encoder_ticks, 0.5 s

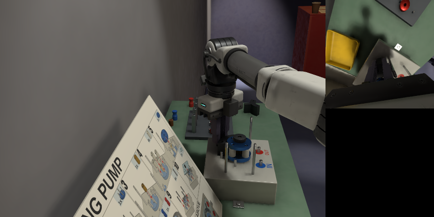R joints -56 96 85 120 82 92 -20, 654 -32 937, 0 0 -100, -71 -71 0, 16. Torso joints 623. Base. Camera 645 715 1348, 19 -90 -40, -98 -18 -5
1411,3143,3011,3415,2979,3092,1825,16,623,0,0,2048

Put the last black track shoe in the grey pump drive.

1412,3171,2966,3401,2933,3118,1830,16,623,0,0,2048
